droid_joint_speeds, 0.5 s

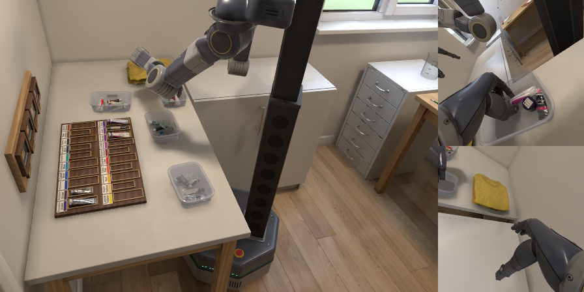R joints 66 13 13 115 37 -115 -59, 252 -461 152, 0 0 -100, 100 0 0, 96, tips 15 -12 123, 21 106 124, 4 106 125, -13 107 122, -28 104 102. L joints -14 48 -54 43 83 -88 -103, 355 -127 19, -13 -8 -99, 82 55 -15, 6, tips 15 -31 124, 16 -60 126, 6 -43 70, -9 -40 62, -20 -39 56. Torso joints 665. Base. Camera -73 1126 804, 13 -77 -63, -97 -23 9

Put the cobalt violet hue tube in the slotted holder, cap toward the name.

[0.00, 0.00, 0.00, 0.00, 0.00, 0.00, 0.00, 0.00, 0.000, 0.000, 0.000, 0.000, 0.000, 0.000, 0.000, 0.000, 0.000, 0.000, 0.000, 0.000, 0.000, 0.000, 0.000, -0.04, 0.04, 0.02, -0.06, 0.03, -0.01, -0.01, 1.00, 0.000, 0.000, 0.000, 0.000, 0.000, 0.000, 0.000, 0.000, -0.008, 0.000, -0.002, -0.007, -0.001, -0.002, -0.007, 0.000, 0.000, 0.000, 0.000]
